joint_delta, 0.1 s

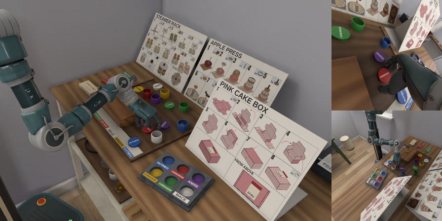R joints -7 22 10 104 -13 -87 68, 401 -427 28, -1 -1 -100, 27 -96 1, 62, tips 15 8 124, 23 85 125, 6 85 125, -10 40 66, -21 39 60. Torso joints 801. Base. Camera -353 -976 812, 68 42 -60, 53 -85 1

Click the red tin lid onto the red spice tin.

R499497498490497512505501t501500500i500500500m500500500l500500500 B500500500
